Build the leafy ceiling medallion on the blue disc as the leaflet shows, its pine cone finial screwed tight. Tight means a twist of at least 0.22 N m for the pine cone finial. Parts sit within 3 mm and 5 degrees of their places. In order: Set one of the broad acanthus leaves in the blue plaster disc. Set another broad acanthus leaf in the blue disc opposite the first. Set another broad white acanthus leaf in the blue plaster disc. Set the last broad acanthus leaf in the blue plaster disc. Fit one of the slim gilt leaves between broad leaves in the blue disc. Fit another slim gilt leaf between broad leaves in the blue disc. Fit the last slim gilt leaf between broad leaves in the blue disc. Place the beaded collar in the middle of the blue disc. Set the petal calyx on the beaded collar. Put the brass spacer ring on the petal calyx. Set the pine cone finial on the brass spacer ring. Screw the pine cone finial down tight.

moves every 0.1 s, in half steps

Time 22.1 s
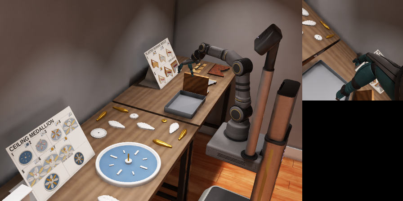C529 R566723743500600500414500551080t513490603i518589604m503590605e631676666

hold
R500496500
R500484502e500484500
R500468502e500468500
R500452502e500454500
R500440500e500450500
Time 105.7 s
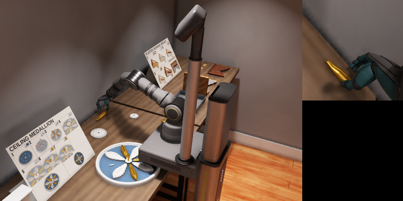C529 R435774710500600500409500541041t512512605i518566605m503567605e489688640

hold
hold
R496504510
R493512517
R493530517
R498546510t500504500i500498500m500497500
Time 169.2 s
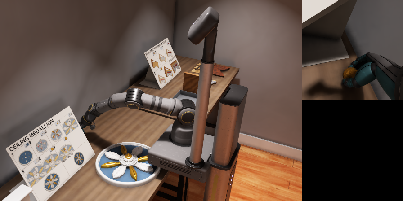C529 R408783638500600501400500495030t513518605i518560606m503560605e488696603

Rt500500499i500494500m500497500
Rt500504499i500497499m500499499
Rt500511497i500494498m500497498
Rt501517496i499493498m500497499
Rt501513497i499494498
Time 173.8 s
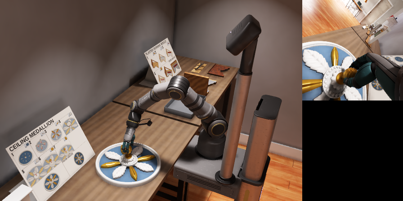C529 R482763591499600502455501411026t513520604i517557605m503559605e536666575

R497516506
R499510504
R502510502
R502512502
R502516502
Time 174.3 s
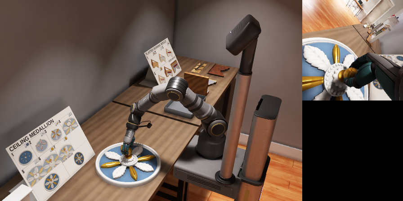C529 R482766592498600503455502411025t513520604i517557605m503559605e535667575

hold
hold
Rt500514497
hold
R498500502
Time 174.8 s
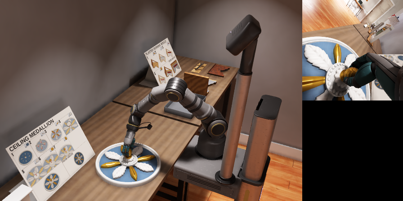C529 R482768592498600503455502411024t514521604i518557605m503559605e534668575

hold
Rt498514496e491512480
Re486522461
Re480532446
Re479538442
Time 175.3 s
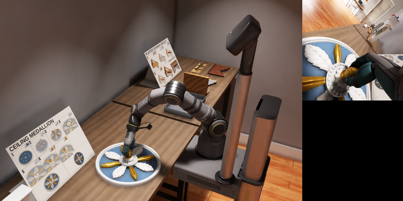C529 R482768591498600503455502411024t514521604i518557605m503558605e532671570

R497498504e481540444
Re488530462
hold
hold
hold
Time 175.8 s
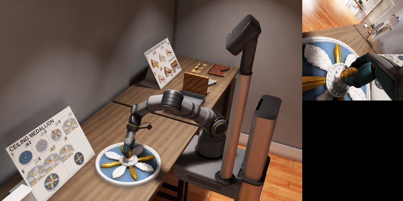C529 R482768591498600503455502411024t514521604i518557605m503558605e529676563

R493498503496516497500
R491498505492536497500
R491498505492572499500
R491498505496602499500e540464466
R493498503500624500500t497515496e555458448
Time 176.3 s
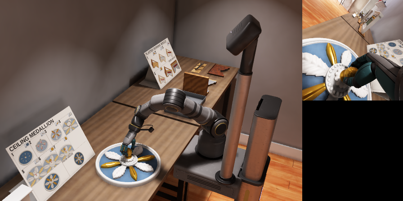C529 R482768591500600500427500432024t514520604i518557605m503558605e532673561

R493498505500634500500
R495498505500636500500
R495498507500636500500e563472449
R497498508502636500500
R497498508502636500500
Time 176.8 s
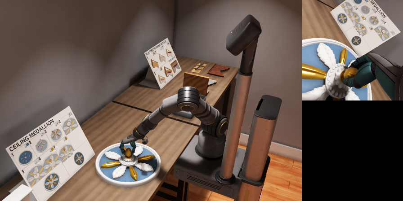C529 R481768591501600499403501525024t512519605i518556605m503557604e546665550

R498498510502638502500
R498496510502638502500
R501496508502636500500
R503498507500636498500
R503498505498636498500
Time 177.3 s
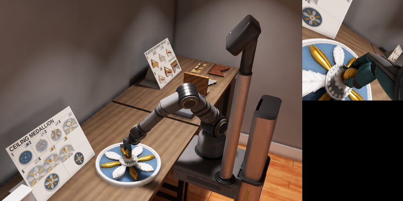C529 R481768592500600500470500595025t510518605i518555605m503557604e544664554

R503498505500636500500t502517495i500495498m500497499
R504498503500636500500
R504498503500636500500
R504498501498634500500
R504498501498634498500
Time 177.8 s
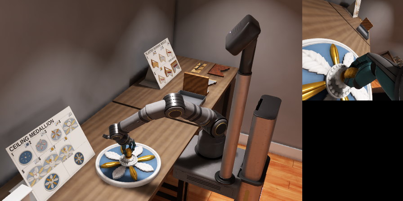C529 R481768592499600500566500575024t511520604i518556605m503558605e530678557

R504498501498634498500t503515496i499492498
R502498500498628498500t502511498i499494499m500496499
R502498498500600500500t500504500i500498500m500499500
R500498498500566500500t499499500i500500499m500501500
R500498498500534500500t499498500i500501500m500501500
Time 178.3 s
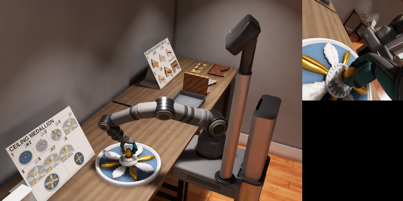C529 R481768592501600500600499500026t512520604i519558605m503559605e522688568

Rt499498500i500501500m500502500
Rt499497500i500501500m500502500
Rt500494500i500505500m500505500
Ri499507500m500505500
Rt501496500i499507500
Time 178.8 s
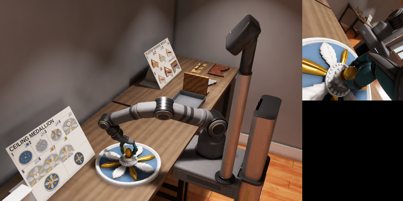C529 R481768592501600500600499494037t511514604i519564605m503564605e522688569

Ri499503500
R502500502500496500500
R502500502500484500500t501499500
R502498502500464502500
R502498502500428502500
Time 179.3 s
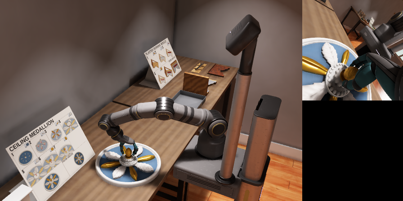C529 R481768592500600500600500503041t512512604i518567605m503566605e522688567

R502498500500396502500
R500498500500374500500
R500498500500366500500
R500498502500364500500
R500498502500364500500
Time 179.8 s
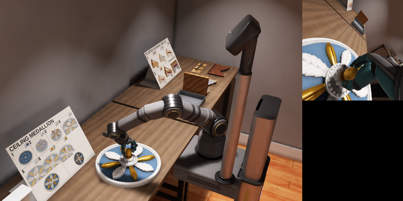C529 R481768592500600499561501579041t513512604i518567605m503566605e531677556

R500498500500364500500
R500498500502364500500
R500498500502364500500
R500500500500364500500
R500500500498364500500
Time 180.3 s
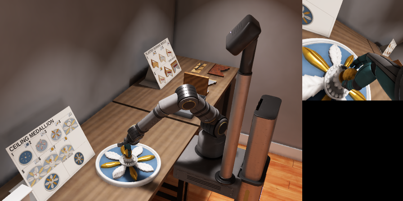C529 R481768592500600501463499593041t513512604i518567605m503566605e545664553

R500502498498366500500
R503502496498366500500
R503500496498366500500e480538460
R502496498498364500500
R500496500498364502500e441536529
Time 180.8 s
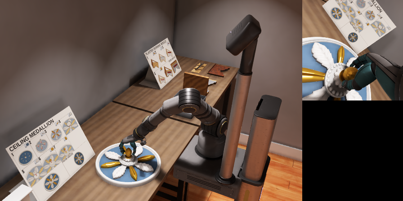C529 R481768592501600501401501516041t513512604i518567605m503566605e545667549

R500498502498364502500
R500500502496366501500e428544559
R499500504496366499500
R499500504498366500500
R499500504498364500500e443558553
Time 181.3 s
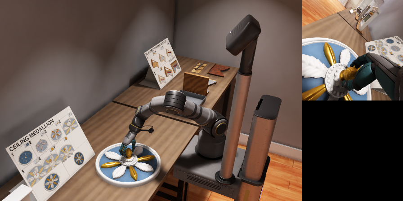C529 R482768591500600501435501424041t513512604i518567605m503566605e531675560

R499500504498364500500
R499500504498366500500
R500500502498366500500
R502498502498366500500e473558514
R502498502498366500500
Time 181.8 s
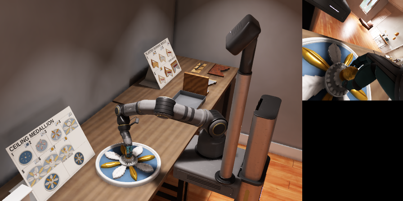C529 R482768592500600500532500405041t513512604i518567605m503566605e522688568

R500500502500366500500
R500500502500366500500
R500500500500366500500
R500498502500366500500
R498498502500364500500
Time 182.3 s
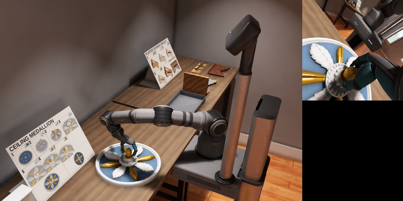C529 R482768592500600500598500478041t513512604i518567605m503566605e521695562

R500498502500364500500e535494410
R500500500500364500500e549506388
R502500500500366500500t500503500i500497500m501497500e565522373
R500498500500364500500t500505500i500495500m501495500e579524375
R500496502500370500500t500505500i500495500m500495500e587518391
